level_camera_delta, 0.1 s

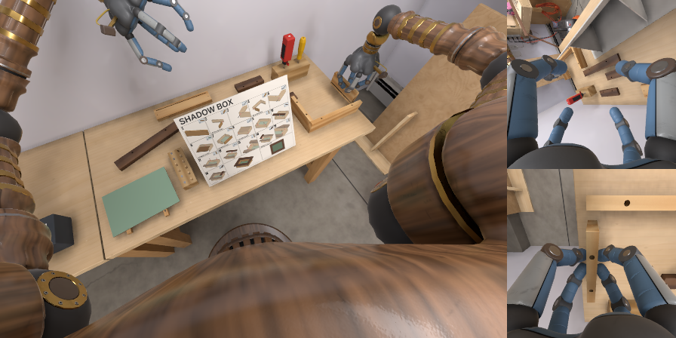R 453 662 740, -1 100 2, -95 -1 31, 23, tips 0 -21 178, 21 2 178, 1 21 177, -20 -2 177. L -236 375 587, 70 71 -6, -56 50 -66, 114, tips 0 66 179, 67 0 179, 0 -67 179, -66 0 178. Base. Camera 742, 0 91 42, 100 0 0

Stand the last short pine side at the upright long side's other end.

R500512498500500500485t502513493i481488489m488485491r513511493 L500500500500500500499t500500500i500500500m500500500r499500500 B500500500
